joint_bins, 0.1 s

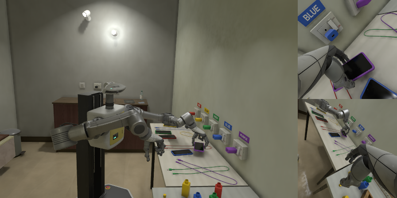R joints 57 97 -34 113 127 -66 -26, 539 -370 202, 5 8 -100, 50 86 9, 66, tips 12 10 134, 26 91 136, 7 92 135, -11 43 71. L joints 62 49 -49 107 45 -90 66, 719 201 59, 1 1 -100, -99 -10 -1, 68, tips 11 -7 134, 25 -90 135, 7 -91 135, -11 -47 60. Torso joints 516. Base. Camera 830 -1291 690, -33 92 -19, 94 35 4

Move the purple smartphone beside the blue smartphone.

128 128 128 128 128 128 128 160 128 128 128 128 128 128 128 128 128 128 128 128 133 122 125 120 127 129 127 130 128 128 128 128 128 128 128 128 128 128 128 128 128 128 128 128
